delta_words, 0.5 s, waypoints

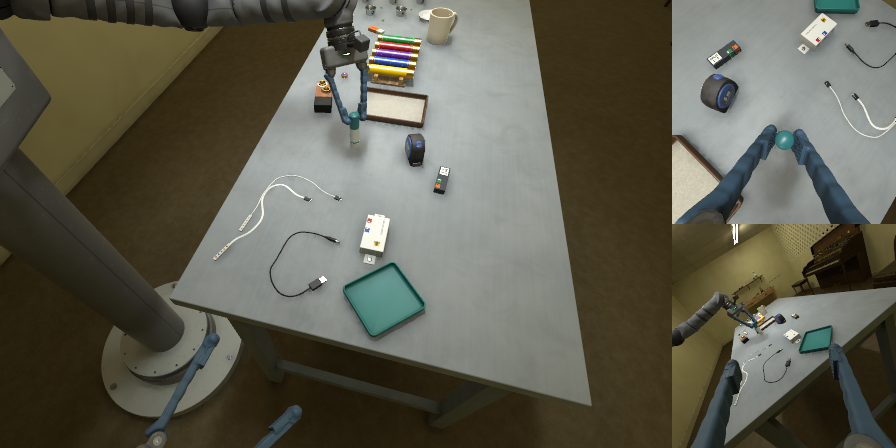R -113 483 107, 52 17 84, 76 36 -54, 124. L 40 539 721, 18 88 -43, -95 4 -32, 23. Camera 648, -1 81 59, 100 1 0

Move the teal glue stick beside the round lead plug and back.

R right 0 L right 89 up 13 near 70 tipnear 11 ccw 21 tipright 21 close 23
